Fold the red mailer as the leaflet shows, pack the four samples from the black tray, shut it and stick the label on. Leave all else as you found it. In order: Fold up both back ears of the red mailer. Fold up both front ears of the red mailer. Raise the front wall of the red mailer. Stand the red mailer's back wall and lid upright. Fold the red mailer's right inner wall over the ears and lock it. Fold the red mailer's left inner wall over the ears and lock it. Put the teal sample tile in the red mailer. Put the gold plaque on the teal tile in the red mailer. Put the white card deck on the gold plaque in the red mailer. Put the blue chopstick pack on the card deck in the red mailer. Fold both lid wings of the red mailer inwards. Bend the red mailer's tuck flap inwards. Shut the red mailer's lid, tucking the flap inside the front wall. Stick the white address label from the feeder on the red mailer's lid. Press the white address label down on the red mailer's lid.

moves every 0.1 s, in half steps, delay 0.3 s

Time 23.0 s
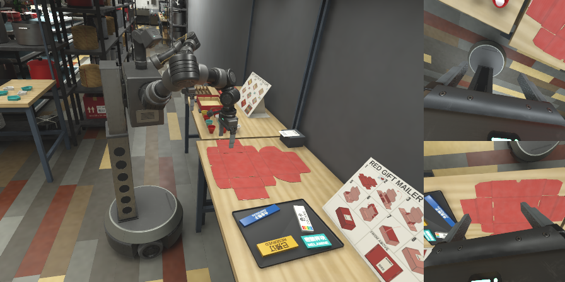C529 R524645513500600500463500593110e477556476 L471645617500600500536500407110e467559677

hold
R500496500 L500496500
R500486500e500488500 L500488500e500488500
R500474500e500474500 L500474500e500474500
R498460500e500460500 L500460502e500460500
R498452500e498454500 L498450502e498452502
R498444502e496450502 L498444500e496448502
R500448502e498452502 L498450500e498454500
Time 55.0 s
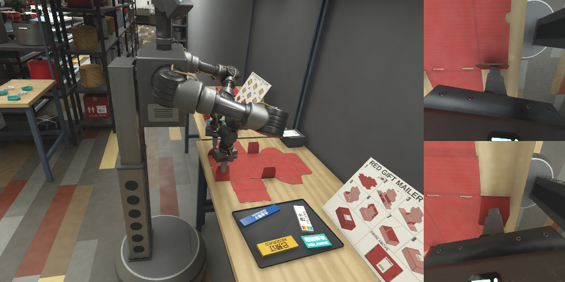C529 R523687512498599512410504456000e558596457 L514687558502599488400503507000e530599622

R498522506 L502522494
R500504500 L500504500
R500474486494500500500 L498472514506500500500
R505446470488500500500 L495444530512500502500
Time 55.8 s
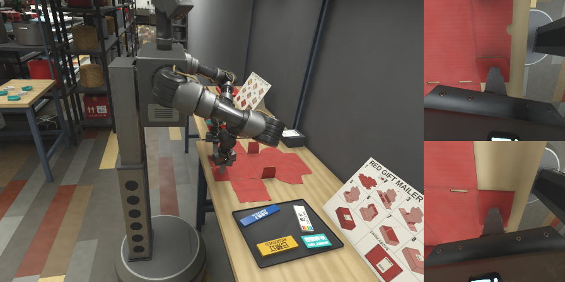C529 R523688513498599514410504457000e558595456 L514688558503599486400504507000e530597623

R494496434494514500500 L561492584504488502500
R482504443496514500500 L594498549504488502540e487466536
R465516463496514500500 L614502510504488500540e512476492
R453524484496516500500 L613504480504488500540e529486459
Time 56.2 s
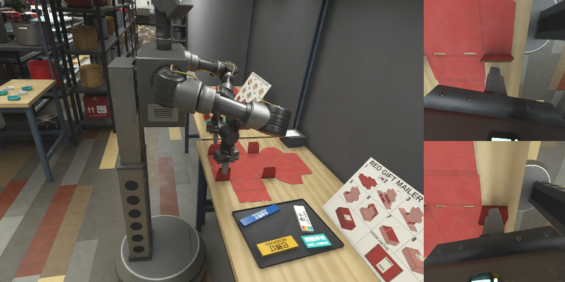C529 R525682498500600505408501461000e559589449 L516681576501600495400501503000e525588637

R448528510498514500500 L582508439502488500540e543502425
R451526526498514500500 L553508406502488500540
R466524545496514500500 L528508383502488500540
R484518551496514500500 L520510383504488500540
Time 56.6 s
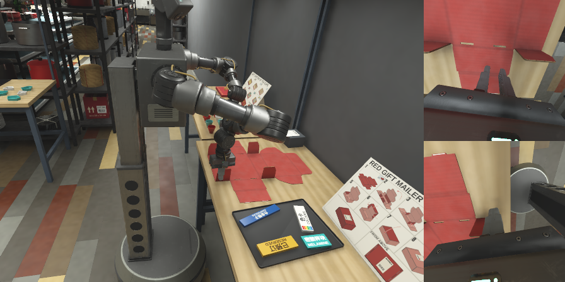C529 R517686492500600502404501471000e558595453 L538682577500600497400500494035e530585630

R495510538498510500500 L518536397504488500529
L515560422502488500500
L507564458
L502546486500496498500
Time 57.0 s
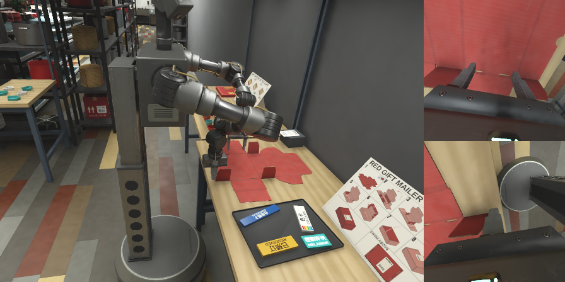C529 R511690501500600500402500481000e556600466 L545684554500600499401500486093e538590606

L500530500e496514492
L498522502
L498520502
L500518500
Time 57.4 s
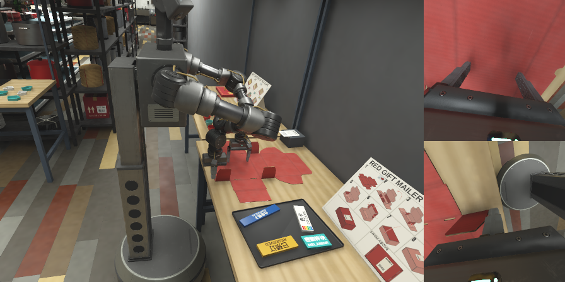C529 R511690501500600500402500481000e556600466 L546695546500600500402500481100e537598599

L500520500
hold
hold
hold
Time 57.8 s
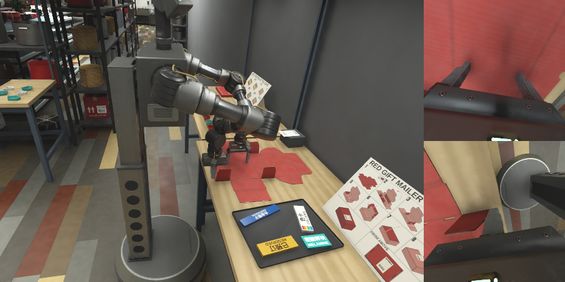C529 R511690501501600500402501481000e556600466 L546697547500600500402500481100e537598599

hold
R504500500
R506500500
hold
hold
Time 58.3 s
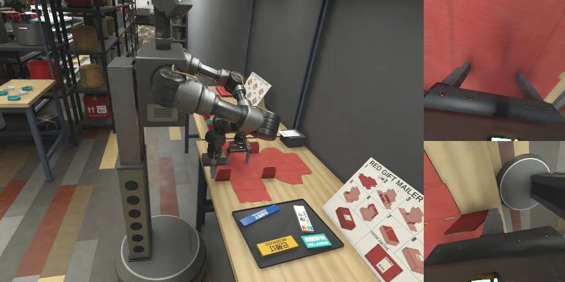C529 R511690501501600500402501481000e556600466 L546697547500600500402500481100e537598599

hold
R510500500
R516500503
R518496503
R514492502
